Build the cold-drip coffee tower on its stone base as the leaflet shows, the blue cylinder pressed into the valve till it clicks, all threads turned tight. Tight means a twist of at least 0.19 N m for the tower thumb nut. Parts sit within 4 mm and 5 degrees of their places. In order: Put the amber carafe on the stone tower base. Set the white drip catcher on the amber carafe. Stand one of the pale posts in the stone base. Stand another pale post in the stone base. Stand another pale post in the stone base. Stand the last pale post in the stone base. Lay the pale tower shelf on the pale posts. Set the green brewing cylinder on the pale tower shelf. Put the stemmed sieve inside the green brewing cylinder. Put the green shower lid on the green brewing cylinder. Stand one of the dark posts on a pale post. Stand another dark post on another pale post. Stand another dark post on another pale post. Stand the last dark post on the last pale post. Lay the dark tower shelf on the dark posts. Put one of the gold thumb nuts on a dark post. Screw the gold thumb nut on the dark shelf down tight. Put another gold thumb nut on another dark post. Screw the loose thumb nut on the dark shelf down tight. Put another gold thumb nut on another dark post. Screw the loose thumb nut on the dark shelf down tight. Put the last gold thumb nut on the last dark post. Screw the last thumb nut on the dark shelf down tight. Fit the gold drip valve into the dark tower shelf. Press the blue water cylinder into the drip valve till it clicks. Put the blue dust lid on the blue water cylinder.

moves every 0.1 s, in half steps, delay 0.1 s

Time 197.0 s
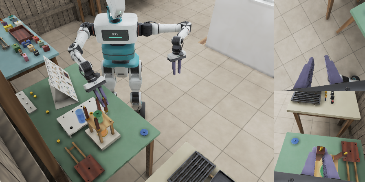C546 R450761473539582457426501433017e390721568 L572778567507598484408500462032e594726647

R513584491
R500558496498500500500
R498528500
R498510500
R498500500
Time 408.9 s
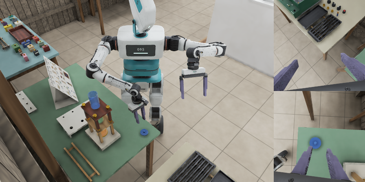C546 R504812480512598484422500438038e427725519 L584747477507586450401500486128e634716555

R520606502498492500500
R510584501498496500500
R504554498
R498526498
R500508500
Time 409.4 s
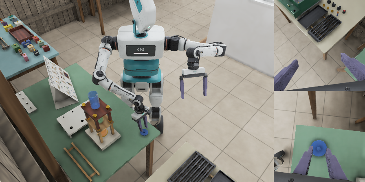C546 R508835480514598484425500434038e435740519 L584747477507586450401500486128e634716554

hold
R500500500
R500502498
R502516498
R506530498
R504536498500498500500
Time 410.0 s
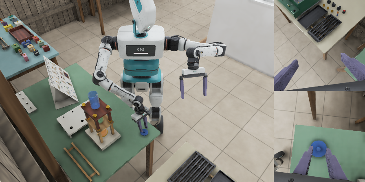C546 R508837480514598484425500434038e436743519 L584747477507586450401500486128e634716554

R500532498500500500462
R500518500500500500500
hold
R500500500
hold
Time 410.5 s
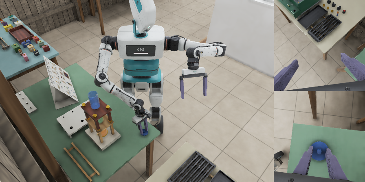C546 R509842480514598484425500434038e437745520 L584747477507586450401500486128e634716554

hold
hold
hold
R500496500
R500474500
R500446500e487462493
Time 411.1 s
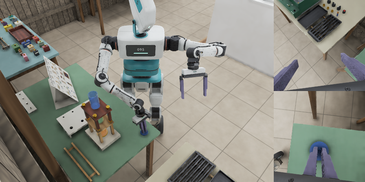C546 R508842480514598484425500434012e436744520 L584747477507586450401500486128e634716554

R496416500e481444490
R490394499502502500500e470436494
R480384498502504500500e460434499
R468384498502506500500e458434503
R462386497502506500500
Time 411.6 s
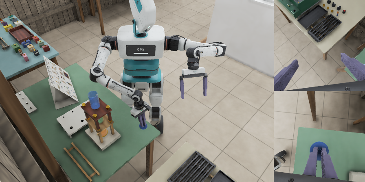C546 R506819480514598484424500435012e430731518 L584747477507586450401500486128e634716555

R462386499500506502500
R462386499500506502500
R462384497502506500500e465442517
R462384497502506500500e468442520
R462386497502506500500e474444520
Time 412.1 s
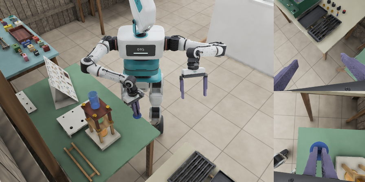C546 R495784479513598483420500440012e417711523 L584747477507586450401500486128e634716555

R462386497502506502500e480446521
R462384497500506500500e484450521
R462386497500506500500e486450523
R462386497500506500500
R460386497500506502500
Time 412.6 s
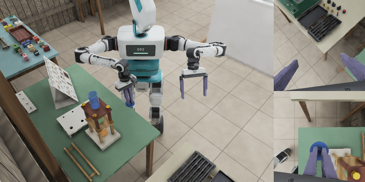C546 R484752478512598482417500444012e412697529 L584747477507586450401500486128e634716555

R458390497502506502500
R444398496502506500500
R426412496500506500500e478468530
R404434497498508500500e463478533
R390456493500508502500e455494533
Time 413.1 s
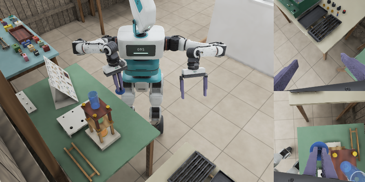C546 R471727478511598482414500449012e410690534 L584747477507586450401500486128e634716555

R384478493500506500500e449506532
R382496493500506500500e447516532
R388514493500506502500e449522532
R404530495500506502500
R442540498
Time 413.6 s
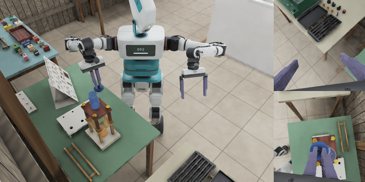C546 R437723476510598481411500455012e393694545 L584747477507586450401500486128e634716555

R478542500
R496526500
hold
hold
hold
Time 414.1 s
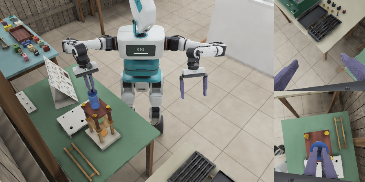C546 R432729476509598481410500456012e390697546 L584747477507586450401500486128e634716555

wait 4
R500504500502500500500
R498508500504500500500
R498512500
R500512500
R500512500
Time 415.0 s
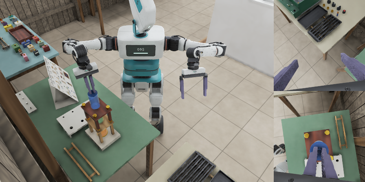C546 R432732476509598483410500456012e390698546 L584747477507586450401500486128e634716554

R500512500
R500508500
hold
R500504500502500500500
hold
